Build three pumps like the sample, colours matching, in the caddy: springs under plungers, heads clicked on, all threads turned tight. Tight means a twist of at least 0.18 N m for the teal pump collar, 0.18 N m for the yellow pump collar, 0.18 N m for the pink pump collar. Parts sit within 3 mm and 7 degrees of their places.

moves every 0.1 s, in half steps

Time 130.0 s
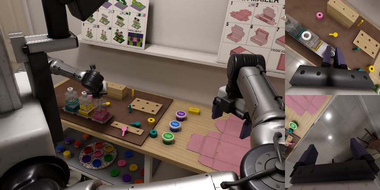C531 R566605380500600500550500413094e550572301 L448644494497571571600500504012e376603496

L500510500
hold
hold
hold
L500500500500500500513
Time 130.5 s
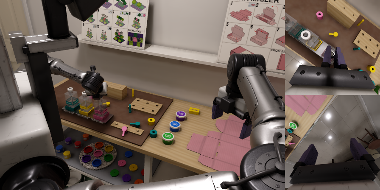C531 R566605380500600500550500413094e550572301 L448645494497571571600500504012e376603496

hold
hold
hold
hold
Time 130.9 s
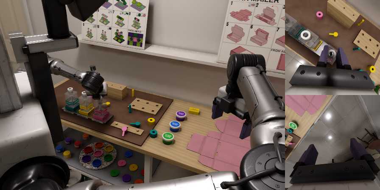C531 R566605380500600500550500413094e550572301 L448645494497570571600500504025e376603496

hold
L511484503496502500511
L524472507487504500500
L557482517472508499500
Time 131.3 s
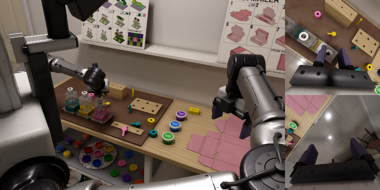C531 R566605380500600500550500413094e550572301 L452642495499575566600500502036e377602497

L584510525456512499500
L603542530444514501500
L606566531437516502500
L600580532436516503500
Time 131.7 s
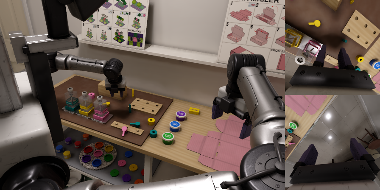C531 R566605380500600500550500413094e550572301 L472651501502595531600501491036e389604499

L590582531438516504500
L568570525453514505500e571526500
L545554516468510504500e554518498
L522530506485504501500
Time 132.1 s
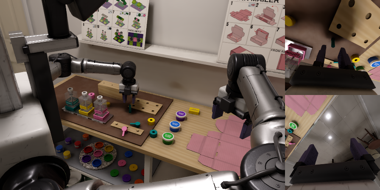C531 R566605380500600500550500413094e550572301 L485663505500600502599500483036e403609499

L505512502
hold
hold
L499524503
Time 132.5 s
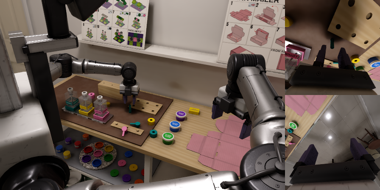C531 R566605380500600500550500413094e550572301 L485665506500600500599500483036e404610499

L499546503500500500482
L497552499
L499542498
L500524500
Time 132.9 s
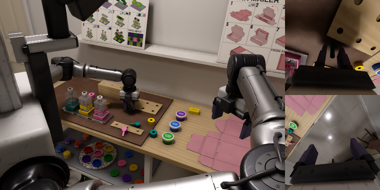C531 R566605380500600500550500413094e550572301 L485674506500600500599500483032e405613498

hold
L499500503
L498500501500500500482
hold
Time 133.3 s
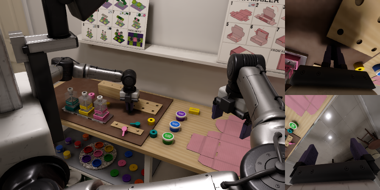C531 R566605380500600500550500413094e550572301 L485675506500600500599500483012e405614498

hold
hold
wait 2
L490480503
L475458504500502500500
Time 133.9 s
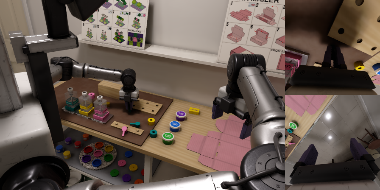C531 R566605380500600500550500413094e550572301 L484672506500600500599500483011e404613498

L445444507
L414442510500504500500
L393442513498504501500
L384442513498504501500
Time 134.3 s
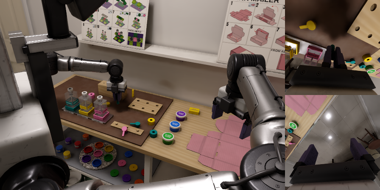C531 R566605380500600500550500413094e550572301 L466660508500600500598500480011e388607499

L381442512498504501500
L381442512500504500500
L379444511500504500500
L378446510499504503500
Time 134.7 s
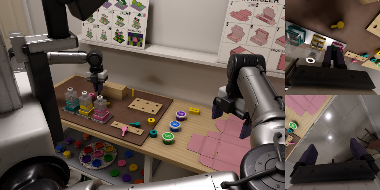C531 R566605380500600500550500413094e550572301 L444650511501600500598499478011e364599493

L378450510499504503500
L378456510500504500500e401474440
L379466507e410480435
L388478504500502500500e419484435
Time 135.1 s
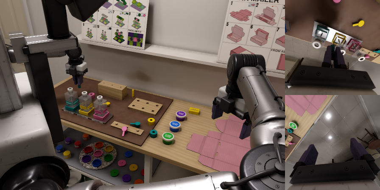C531 R566605380500600500550500413094e550572301 L415640513500600500597500475011e343592480

L415494503
L445506503
L474508503
hold
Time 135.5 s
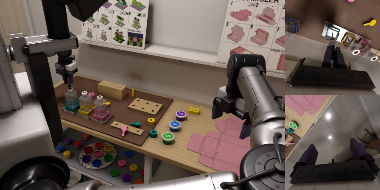C531 R566605380500600500550500413094e550572301 L405640513500600500597500475011e334590472

L500502500
hold
hold
L501504502
L501506502
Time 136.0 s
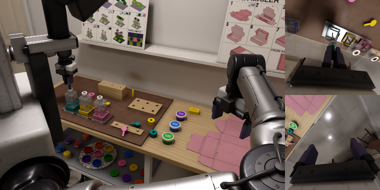C531 R566605380500600500550500413094e550572301 L405641513500600500597500475011e334590472

hold
hold
hold
L500508500
L500516500
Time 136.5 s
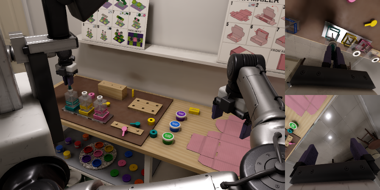C531 R566605380500600500550500413094e550572301 L405642513500600500597500475011e335590472

hold
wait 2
L501510497
L501516497
L501522497
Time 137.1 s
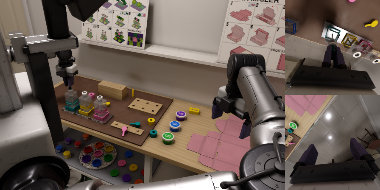C531 R566605380500600500550500413094e550572301 L405644514500600500597500475011e335590473

L500524496
L500526496
L500526496
L500522496
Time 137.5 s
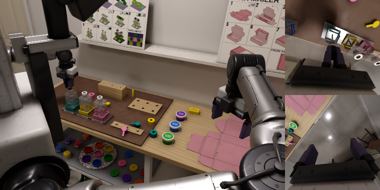C531 R566605380500600500550500413094e550572301 L405646513500600501597500475011e335590473

hold
hold
L499510498
L499500498
L499494498
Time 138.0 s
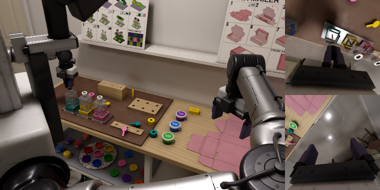C531 R566605380500600500550500413094e550572301 L405646513500600500597500475011e335590473

L500488500
hold
hold
hold
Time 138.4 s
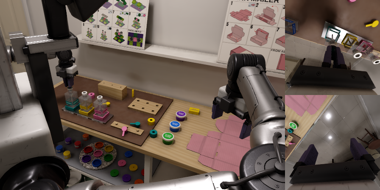C531 R566605380500600500550500413094e550572301 L405644513500600500597500475011e335590473

L500506500
L500512500500502500513
hold
L500504500500500500500
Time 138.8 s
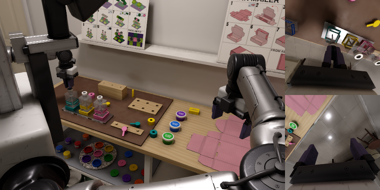C531 R566605380500600500550500413094e550572301 L405646513500600500597500474011e335590473

hold
hold
hold
hold
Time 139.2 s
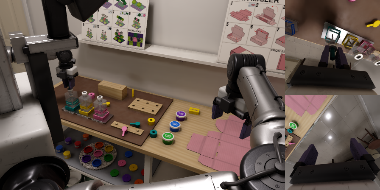C531 R566605380500600500550500413094e550572301 L405646513500600500597500474021e335590473

hold
hold
hold
L502464499
L505430497e500504500
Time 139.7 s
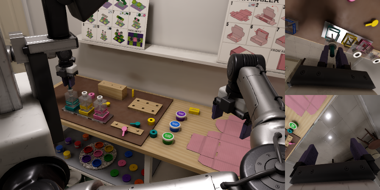C531 R566605380500600500550500413094e550572301 L405641513500600500597500474024e335589473

L512426498e506508506
L526450497502502499500
L547482499
L570508503504502500500
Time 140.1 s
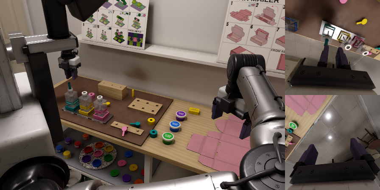C531 R566605380500600500550500413094e550572301 L411633513501600501596500474024e338591475

L594528510508504498500
L611538515510506497500
L618542520510506497500
L621542521510506497500
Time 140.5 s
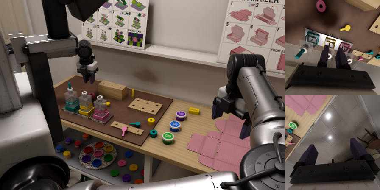C531 R566605380500600500550500413094e550572301 L432640516502600507595500470024e354595487

L622542523510508497500
L621544525510508497500
L617546532509506495500
L614546538509506495500e604526528
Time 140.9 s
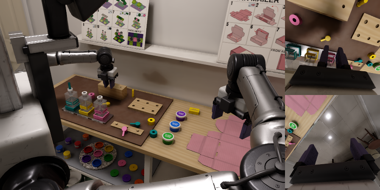C531 R566605380500600500550500413094e550572301 L457649521505599513594500466024e375602496

L608548548507508496500
L600548559505508497500
L586554570502508499500
L568550575498508501500
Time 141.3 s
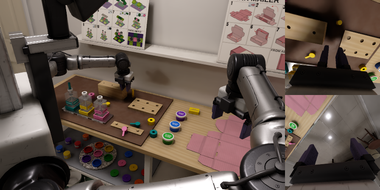C531 R566605380500600500550500413094e550572301 L480661534507599515592500460024e398608499

L545542566
L528532551498504501500
L511518528
hold
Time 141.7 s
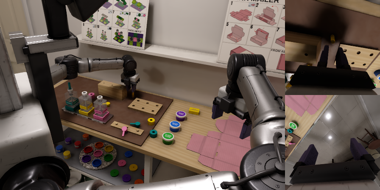C531 R566605380500600500550500413094e550572301 L486666542506599513591500458024e411612498

L497500504
hold
L500502504
L506518515
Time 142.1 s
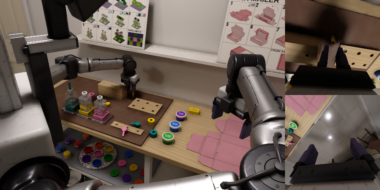C531 R566605380500600500550500413094e550572301 L486667543507599513591500458024e411612498

L510536527500500500494
L512542530
L511538524
L506522515
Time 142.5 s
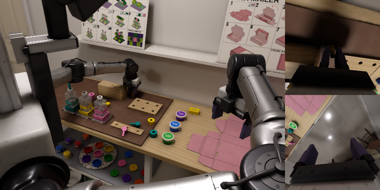C531 R566605380500600500550500413094e550572301 L488675548506599513591500458018e418615496

hold
hold
L500500500500498500482
hold
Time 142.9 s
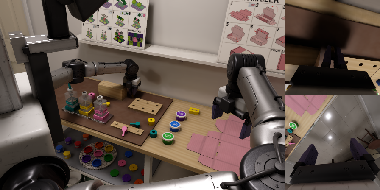C531 R566605380500600500550500413094e550572301 L488675549506599513591500458011e419616496

hold
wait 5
L502500499
hold
hold
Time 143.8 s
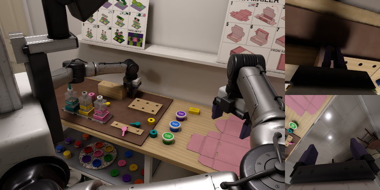C531 R566605380500600500550500413094e550572301 L488675549506599513591500458011e419616496

hold
L496484493
L489464481
L474448457502500499500e433468516
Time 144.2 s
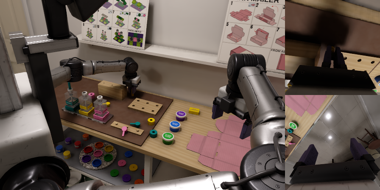C531 R566605380500600500550500413094e550572301 L487671547506599513591500458011e416614497

L457442434
L438438420502500499500
L426438415
L415438419500500500500
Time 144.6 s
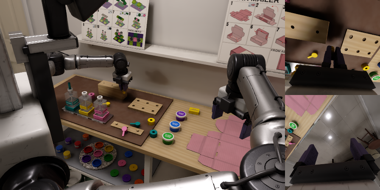C531 R566605380500600500550500413094e550572301 L476659532507598516591500458011e395607499

L405442426500500500500
L398446435
L393448437498500501500
L391452441496500502500
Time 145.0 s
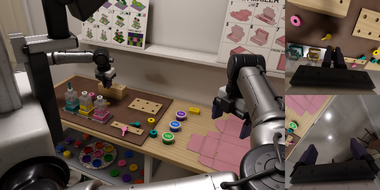C531 R566605380500600500550500413094e550572301 L455647518508598516591500458011e371601495

L389456442496500502500
L393464446495500503500
L401474451
L426490465e430484456
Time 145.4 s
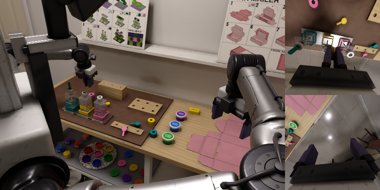C531 R566605380500600500550500413094e550572301 L433640507506599514591500458011e350593485

L452506478
L479510491
L494504497498500501500
L500500500
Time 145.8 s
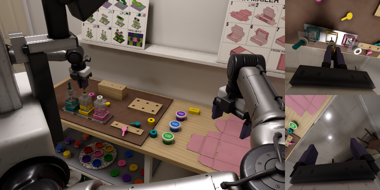C531 R566605380500600500550500413094e550572301 L427640504506599513591500458011e344592481

hold
hold
hold
L498500501
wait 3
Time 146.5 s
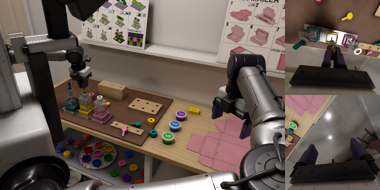C531 R566605380500600500550500413094e550572301 L427641504506599513591500458011e344592481

L501502502
L501506502
hold
hold
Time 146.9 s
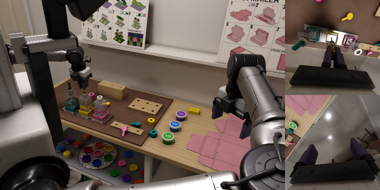C531 R566605380500600500550500413094e550572301 L427641504506599513591500458011e344592481

hold
L500508500
L500516500
L500514500
hold
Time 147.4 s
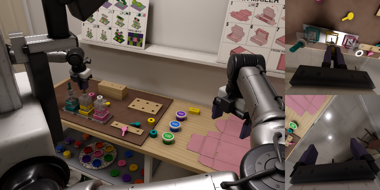C531 R566605380500600500550500413094e550572301 L427643504506599513591500458011e344592481

hold
L500508500
L499514498
L499520498
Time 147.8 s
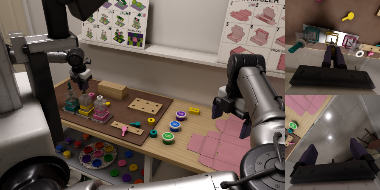C531 R566605380500600500550500413094e550572301 L427644504506599513591500458011e344592481

L499520498
L499520498
L499520498
L499518498
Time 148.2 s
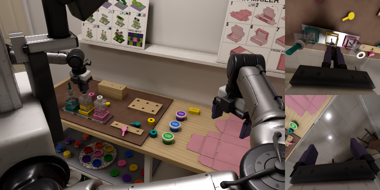C531 R566605380500600500550500413094e550572301 L427646504506599513591500458011e344592481

hold
hold
L499510498
L500502500
L500494500
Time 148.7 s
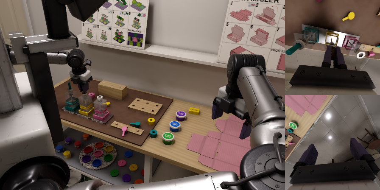C531 R566605380500600500550500413094e550572301 L427646504506599513591500458011e345592481

L500490500
L500490500
hold
L500498500
hold
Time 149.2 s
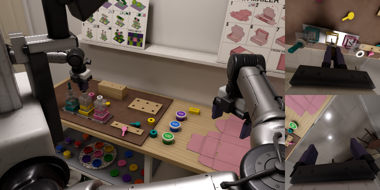C531 R566605380500600500550500413094e550572301 L427644504506599513591500458011e344592481

hold
L500506500
L500512500500500500513
L500510500
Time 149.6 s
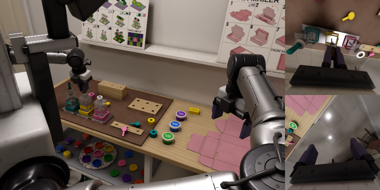C531 R566605380500600500550500413094e550572301 L427646504506599513591500458011e345592481

hold
hold
hold
hold
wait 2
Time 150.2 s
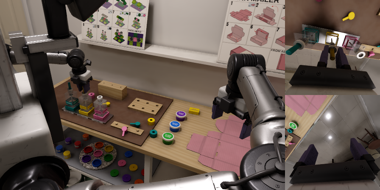C531 R566605380500600500550500413094e550572301 L427646504506599513591500458024e345592481

L510488518502502499512
L520476541505502497500
L537474573511502494500
L549482599517502493500
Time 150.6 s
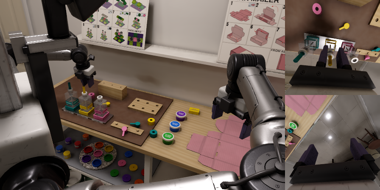C531 R566605380500600500550500413094e550572301 L432642515509598518590500457032e348593484

L556492615519502492500
L557502622519502492500
L553514626519504489500
L548524626519504489500
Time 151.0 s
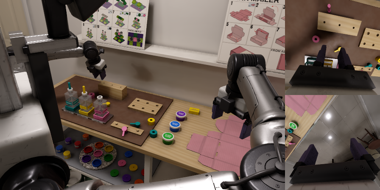C531 R566605380500600500550500413094e550572301 L443642537515595529590500455036e361597491

L542540623520502491500
L538552620519500492500
L532564613515498494500e571526523
L524570603510496497500
